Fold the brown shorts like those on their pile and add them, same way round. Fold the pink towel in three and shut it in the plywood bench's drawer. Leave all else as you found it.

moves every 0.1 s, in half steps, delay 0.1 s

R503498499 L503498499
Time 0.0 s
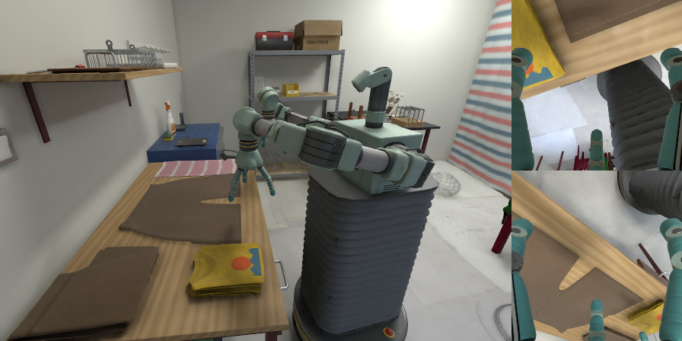C523 R517590530500600500524500403142t500418647i571541647m429541647e532556594 L497598444500600500476500597142t500582647i571459647m429459647e542542390

B500499503
B502495511
B504489522
R500498500 B505483533
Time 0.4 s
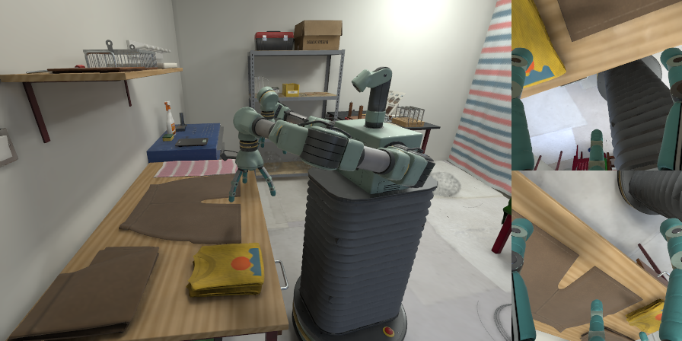C523 R515590528500600500527500404142t500418647i571541647m429541647e527556593 L497597442500600500473500596142t500582647i571459647m429459647e544542390

B507478544
B509474553
B510471561
B511468568
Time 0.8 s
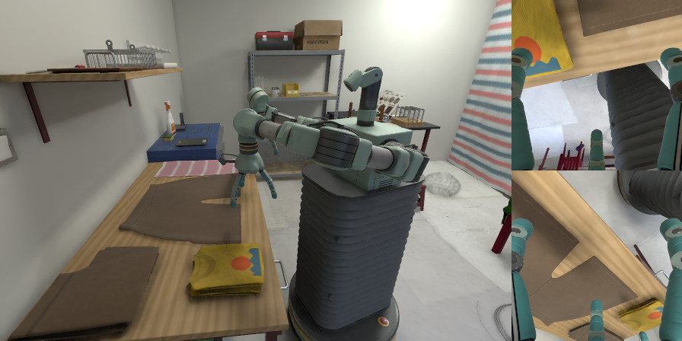C523 R502590522500600500541500409142t500418647i571541647m429541647e505556587 L497598434500600500459500591142t500582647i571459647m429459647e552542389

B513465574
B514463578
B515462580
B515461581
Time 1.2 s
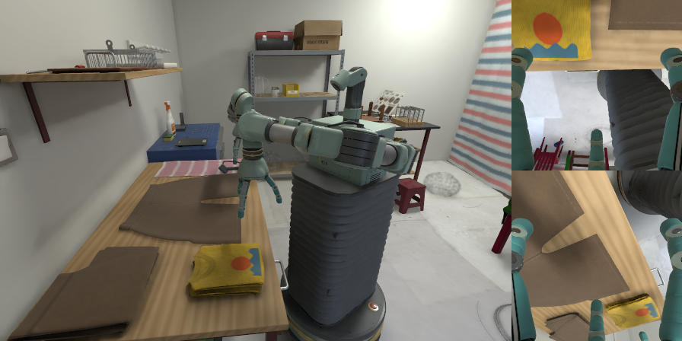C523 R486590508500600500560500420142t500418647i571541647m429541647e474556572 L501598421500600500440500580142t500582647i571459647m429459647e564542390

B514461580
B513463577
B513465573
B512468568
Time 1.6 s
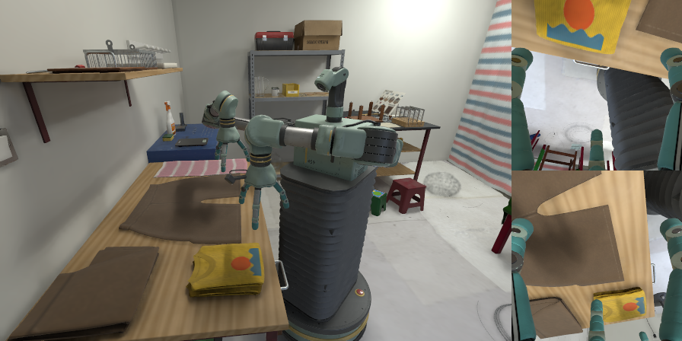C523 R473590490500600500577500436142t500418647i571541647m429541647e447556550 L508598409501600500423500564142t500582647i571459647m429459647e577542393

B510471561
B509475553
B507479543
B505484533
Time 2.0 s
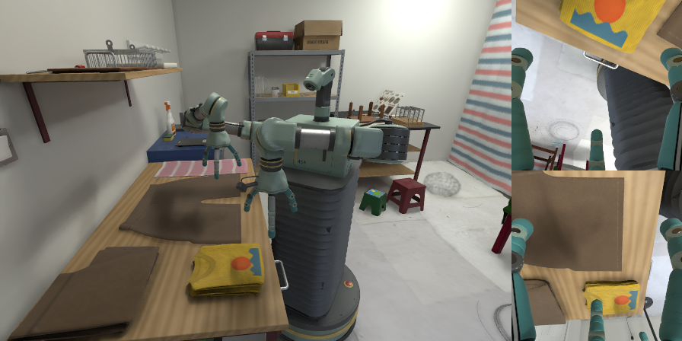C523 R466590476500600500586500449142t500418647i571541647m429541647e431556531 L514598402501600500414500551142t500582647i571459647m429459647e585542397

B503489522
B502495511
hold
hold
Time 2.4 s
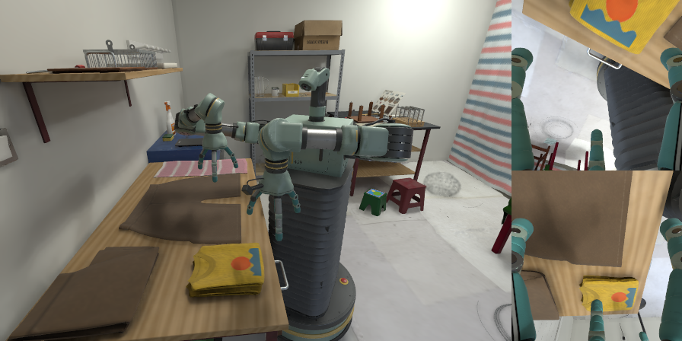C523 R465590472500600500588500453142t500418647i571541647m429541647e428556525 L516598400500600500412500547142t500582647i571459647m429459647e587542398

hold
hold
hold
hold
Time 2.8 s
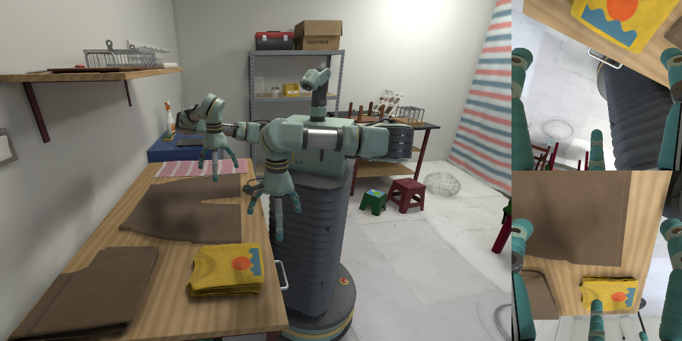C523 R465590472500600500588500453142t500418647i571541647m429541647e428556526 L516598400501600500412500547142t500582647i571459647m429459647e586542398

hold
hold
R487500500497504501500t500501500 L498500508500496500500t500499500i499500500m501500500
R468504497495506502500i499500500m501500500 L490504515500492500500i499501500m501501500
R451508495491510500500t500505501i494496502m506496502 L483506523500488500500t500495502i494504503m506504503
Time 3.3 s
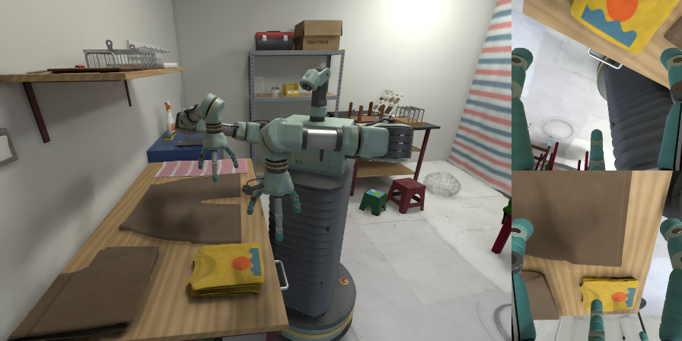C523 R464590472500600500588500452142t500419647i571541647m429541647e427556527 L516598400501600500411500546142t500581647i570459647m430459647e585542398

R442512494490510502500t500502500i498499500m502499500 L480508526500484500500t500498500i498501500m502501500
R437512492488512501500t500505501i494496502m506496502 L479510527500482500500t500495501i493504502m507504502
R430514491487514502500t500500499i500500499m500500499 L478512529499482502500t500499499i500500499m500500499
R424514490486514502500t500504501i495497501m505497501 L477512531499480502500t500497501i496502501m504502501
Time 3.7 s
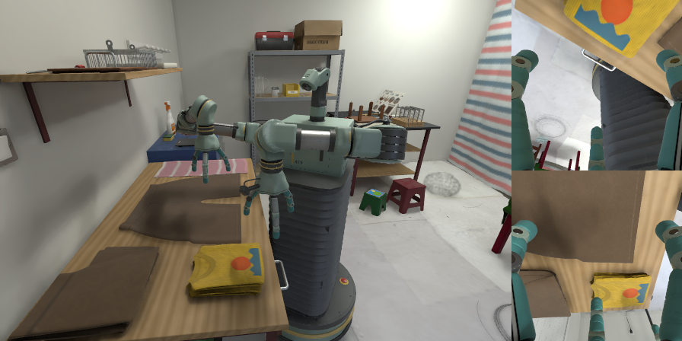C523 R455592471500600494585497448136t500423647i566538648m434538648e427559534 L512599404501600500408501539135t500577648i565462648m435463648e582544399

R418516489486516502500t500500499i501501498m499501498 L473512535499478502500t500490502i487507503m513507503
R411516489485516503500t500505501i495497501m505497501 L471514539500476500500t500499500i499500500m501500500
R406518489485518503500t500500499i501501499m499501499 L468514540500476500500t500494501i493504501m507504501
R404518488483518502500t500504501i494497501m506497501 L468516540500476500500t500503499i505498498m495498498
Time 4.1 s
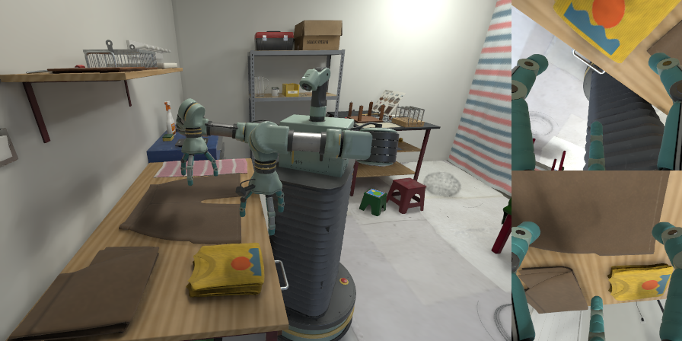C523 R442595469499599487580493441130t500426648i563536648m437536648e427563541 L508602409500600500404501528123t500572648i559465650m441465650e577546401

R404518488483518502500t500500499i501501499m499501499 L468516540502476501500t500494500i494504500m506504500
R407518488483518502500t500504501i496497501m504497501 L468516540502476501500t500500498i504498498m496498498
R409518488485518503500t500500499i502501499m498501499 L470514536499476502500t500494500i495503500m505503500
R413516489485518503500t500503500i497498500m503498500 L473512535499476502500t500504499i505497498m495497498
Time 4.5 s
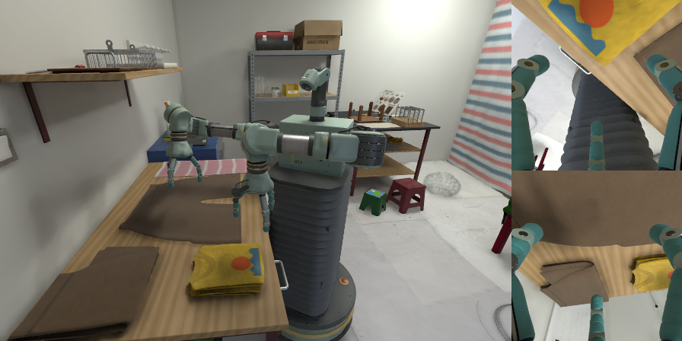C523 R427599466496598478575488434125t500429648i561535648m439535648e427566545 L502605415500600500401500515119t500568648i558467649m442467649e571548403

R420516490485516503500t500499499i501501499m499501499 L473512533499478502500t500503499i504498498
R426514491487514502500t500504500i496498500m504498500 L476512533500480500500t500504499
R432512492487514502500t500500499i501501499m499501499 L478510529500482500500t500500499i501499499m499499499
R438510493490512502500t500499500 L482508526500484500500
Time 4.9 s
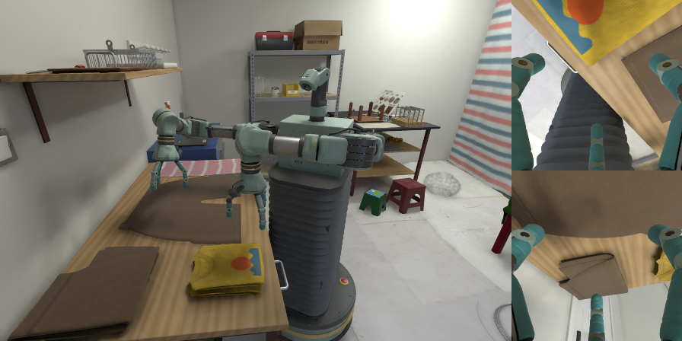C523 R414602464493596472569484429121t500431647i559534647m441534647e427568547 L498607420500600500400500503126t500571647i561465647m438465647e566550405

R446508495490512502500 L483506523500486500500
R463506497 L489504517
L494502511
R494498499
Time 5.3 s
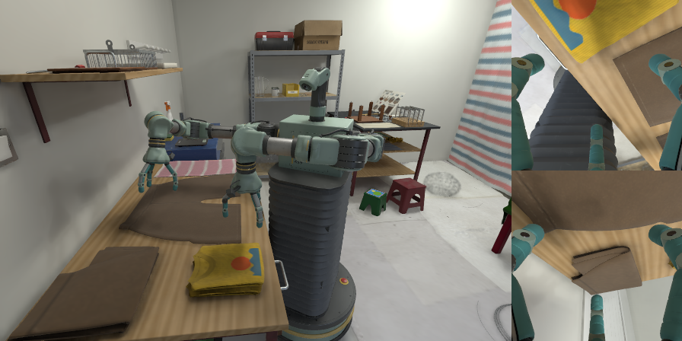C523 R405603463491594468565481426125t500429647i560535647m440535647e427569547 L495608424500600500400500496125t500570646i561465647m439465647e563551407

hold
hold
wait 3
R506494501 L505496503
hold
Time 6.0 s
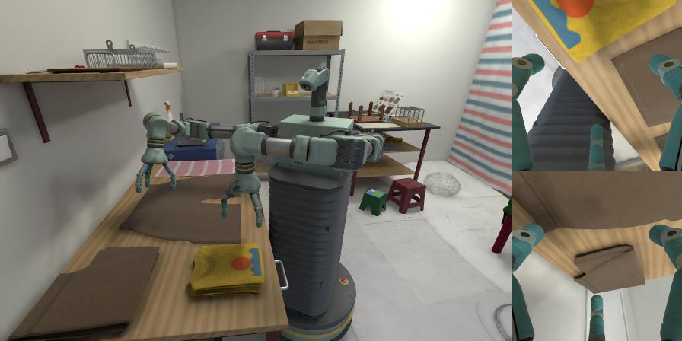C523 R405603463491594468565481426125t500429647i561535647m439535647e427569547 L494609424500600500400500496125t500570646i561465647m439465647e563551407

hold
hold
L504496500
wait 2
R497500501500502500500t500502500i499499500m501499500 L501502503499498502500t500499500i499501500m501501500
R493506501503504499500t500506500i494496501m506496501 L499506506t500495501i495503501m505503501
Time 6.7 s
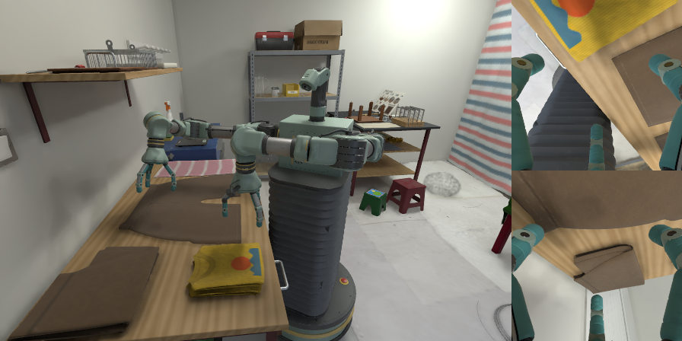C523 R405603463491594468565481426125t500429647i561535647m439535647e427569547 L495608424500600500400500496125t500570646i561465647m439465647e563551407

R487510500t500504500i498498500m502498500 L496510507500496500500t500497500i497502500m502501500
R485514499505506498500t500507501i491495501m509495501 L495510509500496500500t500494501i493504501m507504501
R485514499505506498500t500501500i499500500m501500500 L495512509500494500500t500486501i482510501m518511501
R485516499506506497500t500502500i494497500m506497500 L494512511t500498500i498501500m503502500
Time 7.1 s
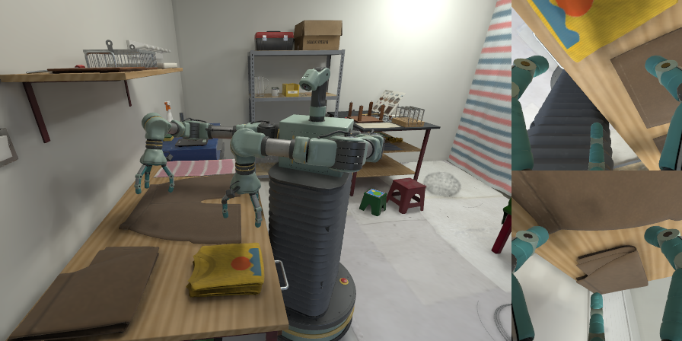C523 R403605463491595469563482424110t500436647i554531647m446531647e427569546 L494610425500600500400500494111t500564647i555468647m445468648e562552407

R482516500506506497500t500512500i483490500m517490500 L494514511502496501500t500502499m497498499
R480516499506508497500t500503499i498499499m502499499 L494514511500496500500t500503499i499500499m500500499
R478518500506508497500t500499499i501500499m499500499 L493516510500494500500i501500499m499499499
R479520498508508497500t500498499 L493516510500494500500t500494500i495503500m506503500
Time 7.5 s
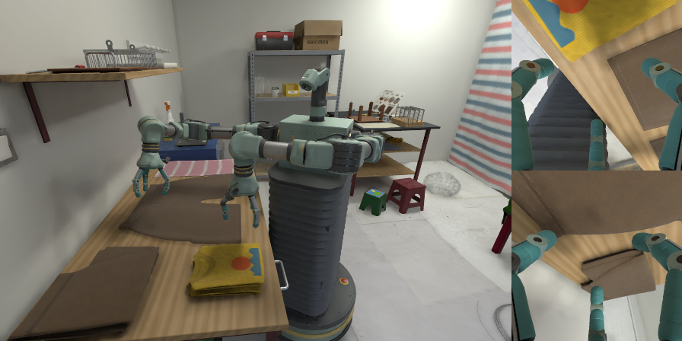C523 R400608463492596473559483421094t500442647i546527647m454527647e427570543 L493612426500600500400500491103t500562647i550471647m449471647e561554408

R476522499508508497500t500499500i499499500m501499500 L492518511500494500500t500484500i484510499m517510499
R476522499508508497500t500506501i489494500m511494500 L492520511500494500500t500496500i497502500m503502500
R474522498508510497500t500505500i497498500m503498500 L491520513499494502500t500489499i487507498m512507498
R474522498508510497500t500514500i489494499m511494499 L491520513499494502500t500503500i503498500m497498500
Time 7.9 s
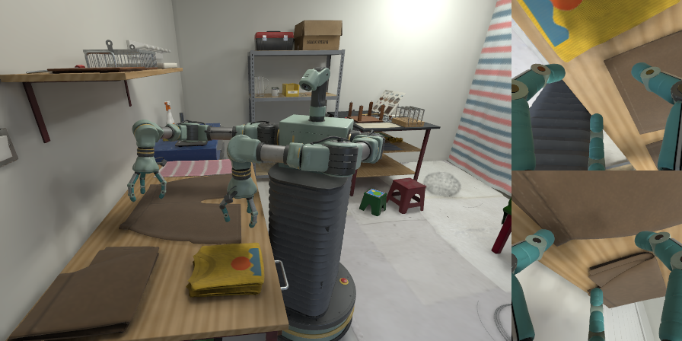C523 R395612463493597478556485418089t500443647i543525647m457525647e426570539 L491616428500600500401500488083t500552647i542476647m458476647e559557409

R471524499509510496500t500502500i501501500m499501500 L491520513500494500500t500501500i503498500m497498500
R471526499509510496500t500501500i499500500m501500500 L491522513500494500500t500501500i504498500m496498500
R471526499509510496500t500502500 L490522515500494500500t500498500
R471526499511510497500i497498500m503498500 L490522515500494500500t500496500i496502500m504502500
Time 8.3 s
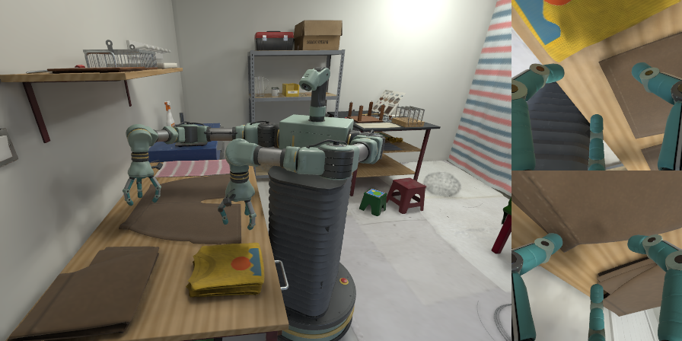C523 R391617462494598483551488415082t500448647i541524647m459524647e426571534 L489619430500600500401500485083t500551647i542476647m458476647e556559410

R471526499511510497500t500505500 L490522515500492500500t500495500m504502500e483526511
R471526499509510496500t500505500i496497500m504497500 L491522513t500495500i496503500m504502500e486530509
R471524499508510497500t500505500i497498500m503498500 L491522513500492500500t500495500i496502500m504502500
R473524499508510497500t500505500i496498500m504498500 L491520513499494502500t500495500i496503500m504503500
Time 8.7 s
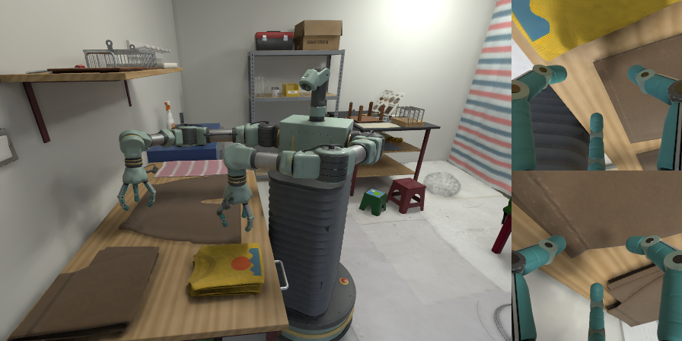C523 R386621462496599488546491412072t500455647i538522647m462522647e426571528 L487623432500600500402500481074t500545647i539478647m461478647e554563411

R476522499508510497500t500505500i496498500m504498500 L491520513499494502500t500495500i496502500m504503500
R476522499508510497500t500506499i493496499m507496499 L492518511499494502500t500497499i496502499m504502499
R479520498508508497500t500503500i497498500m503498500 L492516511500494500500t500488497i485508496m515508496
R479518498508508497500t500506499i494496499m506496499 L494516512t500495500i496502500m504502500
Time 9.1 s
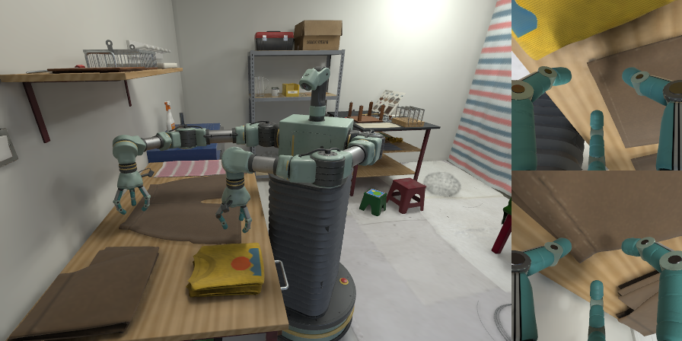C523 R381625462497600493541494409059t500461646i532519646m468519646e427572521 L485626434500600500402500478062t500540646i533481646m467481646e552566412

R480518499508508497500t500514497i484491495m516491495 L494516512500496500500t500497501i499501501
R482516500505508498500t500502500i499500500m501500500 L494514511500496500500t500497500i496503500m504502500
R482514500505506498500t500505499i494496499m507496499 L495512509500496500500t500498501i500500501m500500501
R484514501505506498500t500497501i504502502m496502502 L495512509500496500500t500495499i494504499m507504499
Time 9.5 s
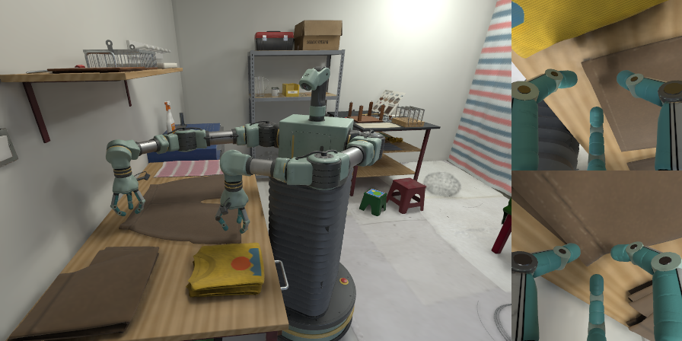C523 R378629461499600497537497407042t500469645i525514645m475514645e428572514 L484629435500600500403500476047t500532646i527485646m473484646e551567414

R485512499505506498500t500502500i497499500m502499500 L495512509500496500500t500499501i501500501m500500501
R487512500505506498500t500499502i503502502m496502502 L496510507500496500500t500495499i493504498m507504498
Rt500500501 L497506505t500501501i502499501m498499501
Li502498501
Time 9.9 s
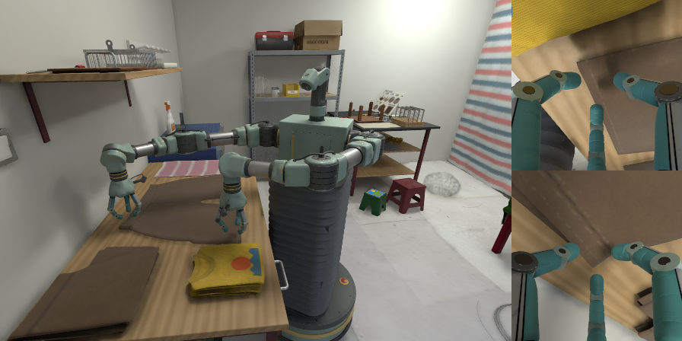C523 R375631461500600499534499406043t500469646i525515646m475515646e430573506 L482631436501600500404500474039t500529646i523487645m477487645e549569415

hold
Lt500501500
L504498502
hold
hold
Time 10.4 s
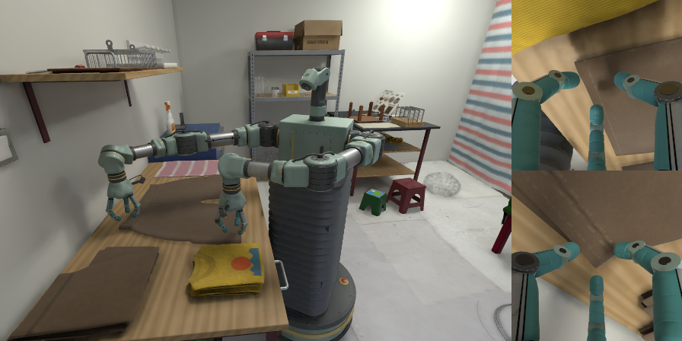C523 R374632461500600500534500406045t500469647i526515647m473515647e430573505 L482632437500600500404500473045t500531647i526485647m474485647e549569415

hold
R507496504
R509496505
hold
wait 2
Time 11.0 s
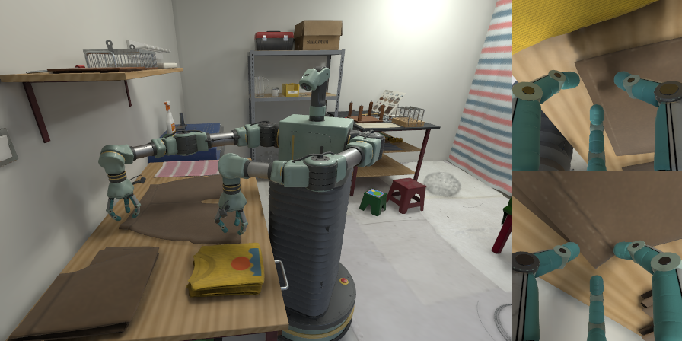C523 R374632461500600500534500406045t500469647i526515647m473515647e430573506 L482632437500600500404500473045t500531647i526485647m474485647e549569415

hold
R506504501 L502504501
R504510500 L502510501
R504518500 L501520503
R503524499 L501524503
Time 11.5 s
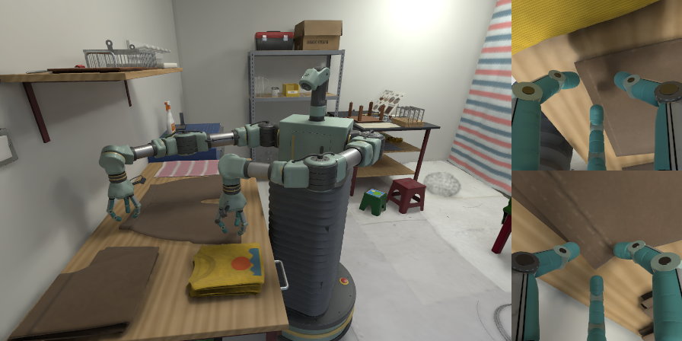C523 R374633461500600500534500406045t500469647i526515647m473515647e430574506 L482633437501600500404500473045t500531647i526485647m474485647e549570415

R503526499 L501528503
R503528499 L501530503
R504526502 L503528504
R504522502 L503522504
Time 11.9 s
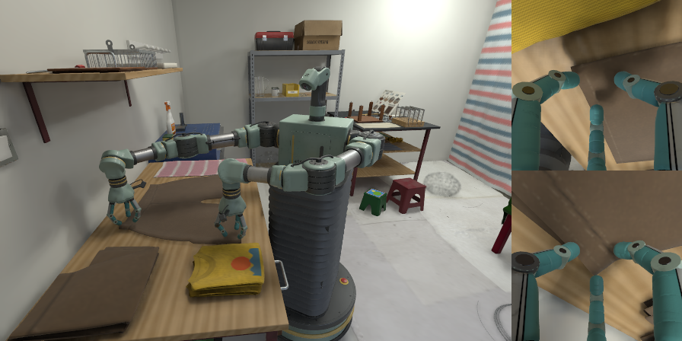C523 R374638461500600500534500406045t500469647i526515647m473515647e431576504 L482638437501600500404500473045t500531647i526485647m474485647e549573416

L501514503
hold
hold
hold
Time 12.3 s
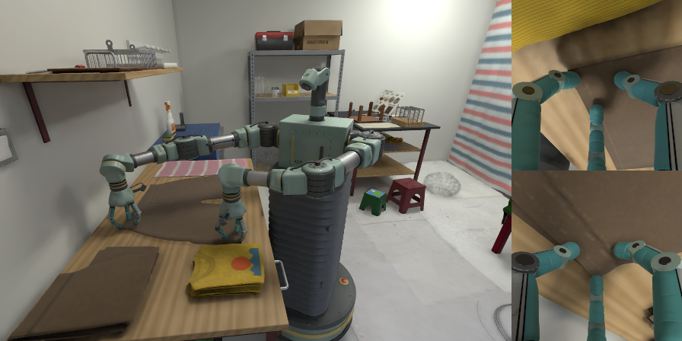C523 R374640461500600500534500406045t500469647i526515647m473515647e431577503 L482640437501600500404500473045t500531647i526485647m474485647e549575416

hold
R508498502 L504498502
R508500502 L504500502
R507502504 L504502502
R505504503 L504504500
R505504503 L504504500
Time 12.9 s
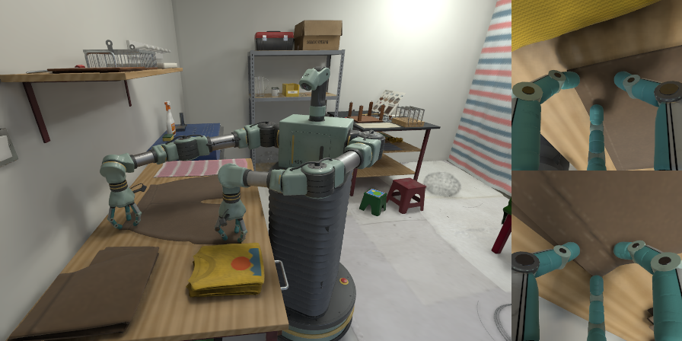C523 R374641461500600500534500406046t500469647i526515647m473515647e431578503 L482641437500600500404500473045t500531647i526485647m474485647e549575416

R508504502 L503504499
R507504504 L502504501
R507504504 L502506501
R507504504m500501500 L504506502
